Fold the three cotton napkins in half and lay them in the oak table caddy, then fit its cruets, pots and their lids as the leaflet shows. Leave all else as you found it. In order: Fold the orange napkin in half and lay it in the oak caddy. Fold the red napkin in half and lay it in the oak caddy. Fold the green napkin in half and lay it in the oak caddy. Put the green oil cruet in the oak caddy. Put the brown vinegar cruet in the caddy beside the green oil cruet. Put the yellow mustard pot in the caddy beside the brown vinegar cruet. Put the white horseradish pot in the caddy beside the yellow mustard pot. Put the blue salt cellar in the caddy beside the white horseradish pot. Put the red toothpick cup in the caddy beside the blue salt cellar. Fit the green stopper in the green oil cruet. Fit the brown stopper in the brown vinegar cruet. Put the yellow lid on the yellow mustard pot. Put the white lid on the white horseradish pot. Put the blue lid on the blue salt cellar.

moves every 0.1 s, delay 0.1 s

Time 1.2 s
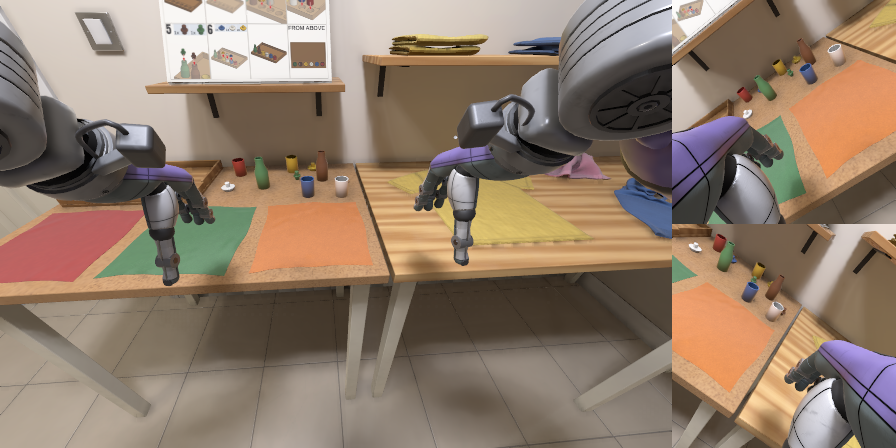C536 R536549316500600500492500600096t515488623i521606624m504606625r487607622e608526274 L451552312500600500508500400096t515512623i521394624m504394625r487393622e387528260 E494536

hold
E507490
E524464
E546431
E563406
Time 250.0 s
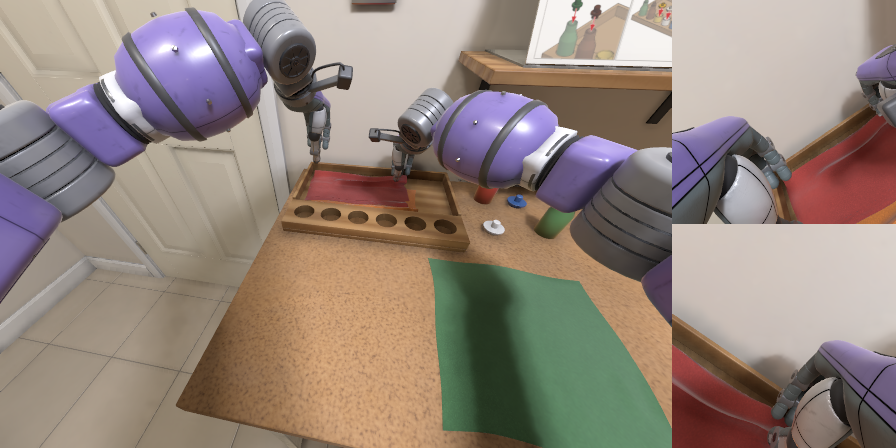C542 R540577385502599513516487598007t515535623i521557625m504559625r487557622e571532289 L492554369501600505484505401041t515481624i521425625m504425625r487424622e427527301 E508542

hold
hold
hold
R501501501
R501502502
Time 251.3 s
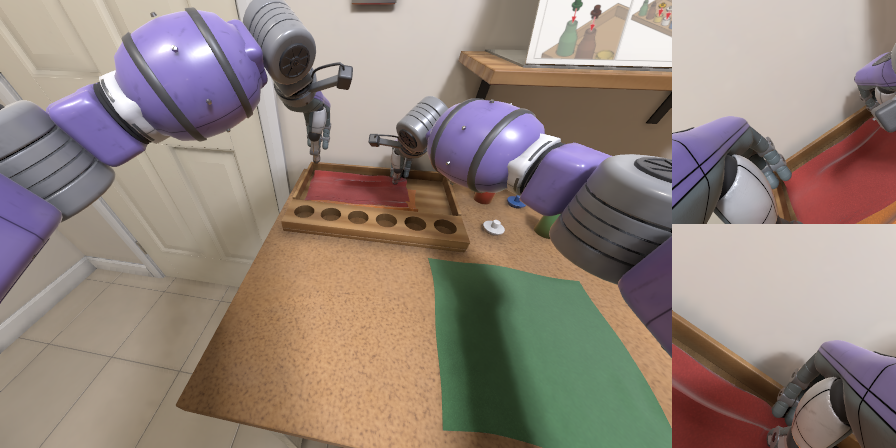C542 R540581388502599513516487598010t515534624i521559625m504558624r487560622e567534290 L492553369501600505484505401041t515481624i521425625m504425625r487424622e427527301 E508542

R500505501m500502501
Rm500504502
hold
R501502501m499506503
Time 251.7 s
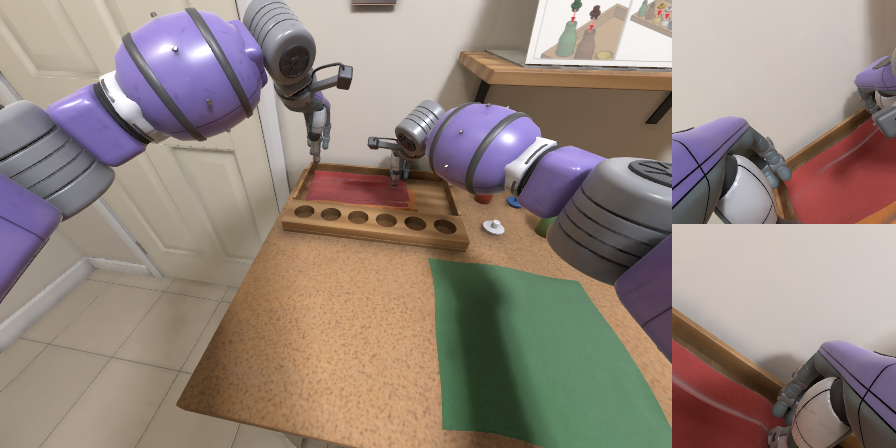C541 R540582389503599514516486598009t515534625i521559625m504556624r487560622e567534290 L492553369501600505484505401041t515481624i521425625m504425625r487424622e427527301 E508542

hold
Rm499507503
R501500501
R501497501m500508502
R501490501t500499500i500502500m500509502r500501500
R501482500t500500499i500500501r501500500
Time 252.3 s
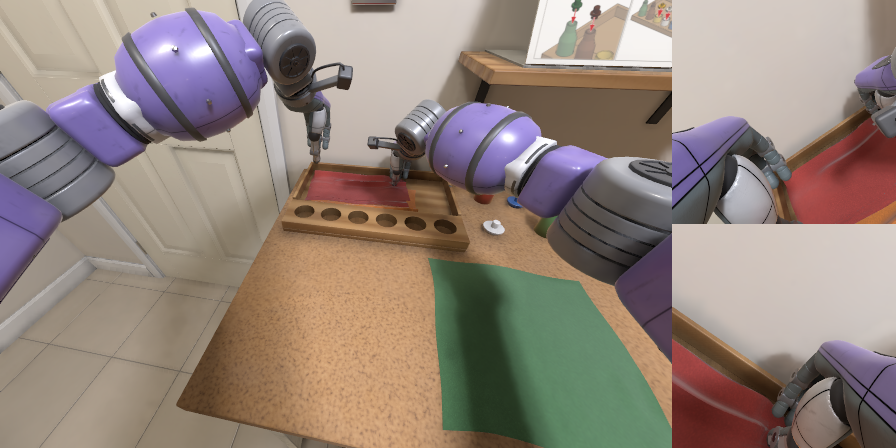C541 R540582389503599513516486598009t515534625i521559625m504557625r487560622e567534290 L492554369501600505484505401041t515481624i521425625m504425625r487424622e427527301 E508542

R500476497t500496500i500504500m500510501r500504500
R499471493t500499500i500501500m500498499r500501500
R498470486499500500500t500494501i500506500m500500499r500506500
R498472478498500500500t500498500i500502500m500496499r500501500
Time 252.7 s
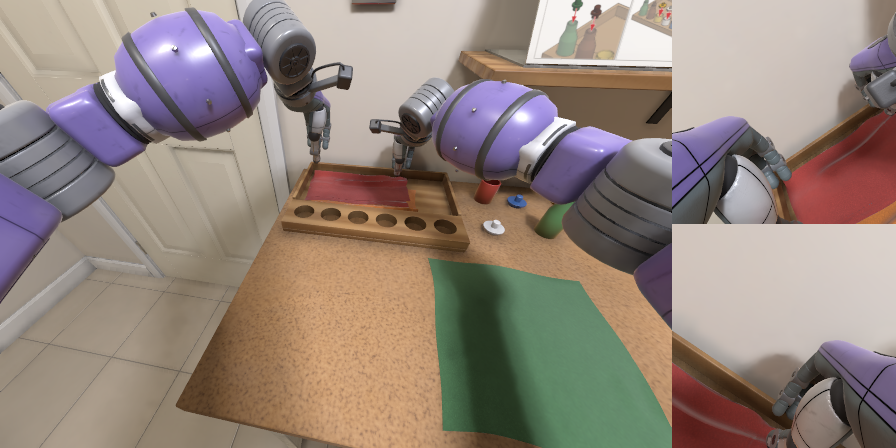C542 R540572387502599513516486598018t515532624i521562625m504567627r488562622e569529289 L492554369501600505484505401041t515481624i521425625m504425625r487424622e427527301 E508542

R497477472497500500500t500493500i500506500m500504499r500506500
R496481470496500501500t500498500i500501500m500501500r500502500
R495486470496500501500t500495500i500504500m500504500r500505500
R495487470496500501500t500499500i500502500m500501500r500502500
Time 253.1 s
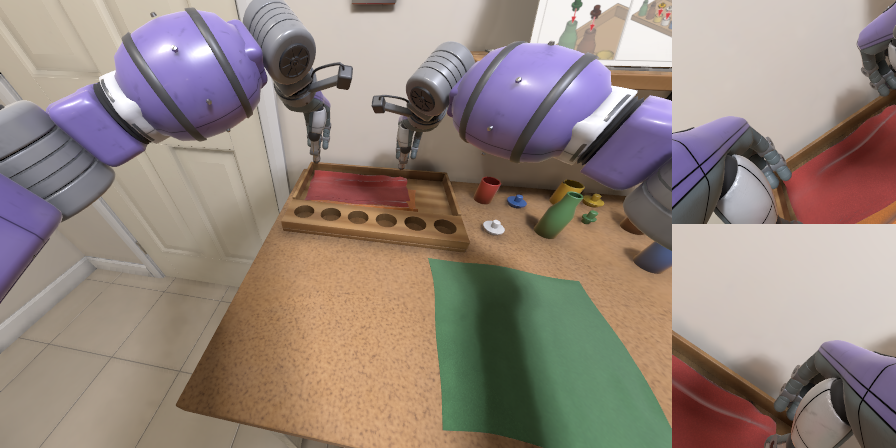C542 R539562376502599510516490598025t515527624i521567625m504567625r488567622e578523286 L492554369501600505484505401041t515481624i521425625m504425625r487424622e427527301 E508542

R496489468495499501500t500495500i500505500m500505500r500505500
R496491466495499501500t500498500i500502500m500502500r500502500
R496494468495500500500t500495500i500504500m500505500r500504500
R496497473495500500500t500499500i500501500m500501500r500501500
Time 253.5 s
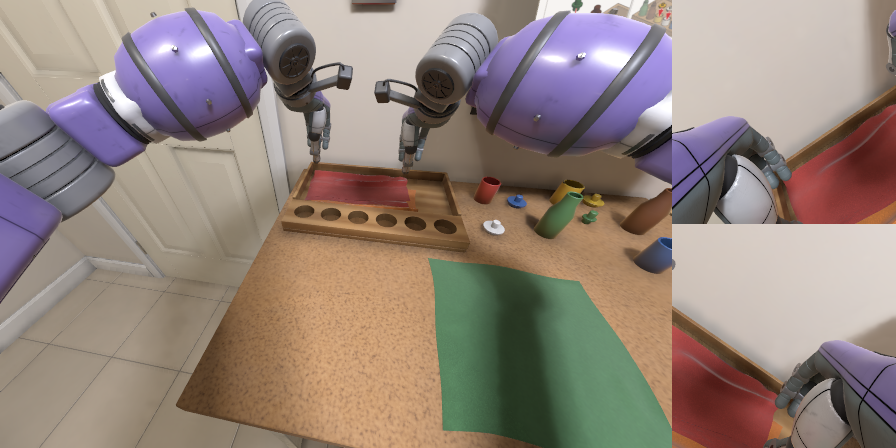C542 R537557362501600505516495599032t515523625i521571625m504571626r488571622e586520282 L492554369501600505484505401041t515481624i521425625m504425625r487424622e427527301 E508542

R497498480t501496500i500504500m500504500r500504500
R498499487498500501500
R499500494
R500500498
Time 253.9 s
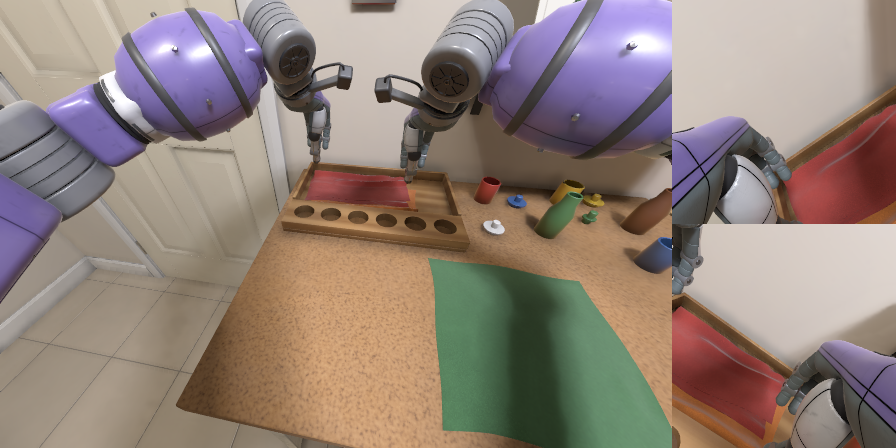C542 R535556353501600501516499599039t515520624i521574625m504574626r488575622e589519280 L492554369501600505484505401041t515481624i521425625m504425625r487424622e427527301 E508542

R500500500499500500500t500499500
R500500500
hold
R500501498 L500500498
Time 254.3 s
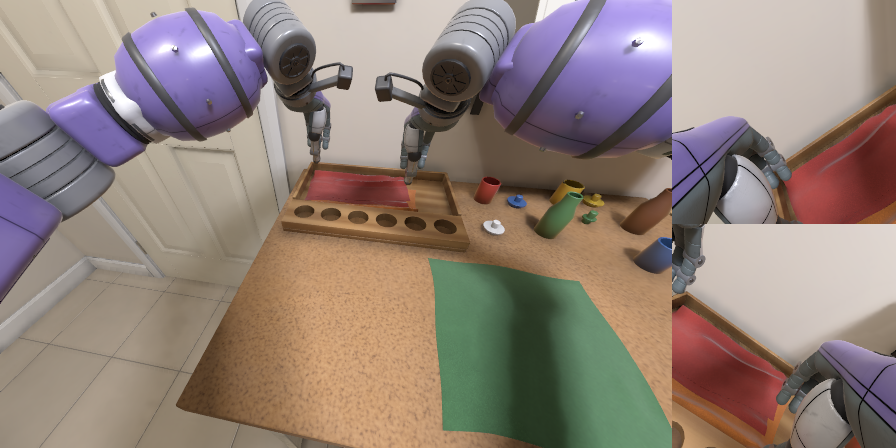C542 R535556353500600500516500599041t515519624i521575625m504575626r488576622e589519280 L492554369501600505484505401041t515481624i521425625m504425625r487424622e427527301 E508542

R500501496t500501500r500499500 L500501495t500499500i500501500m500501500r500501500
R501501491500501500500 L500502488499500500500
R501502485i500499500m500499500 L500504481498501501500
R500504478500501500500 L499506473497501501500m500501500r500501500
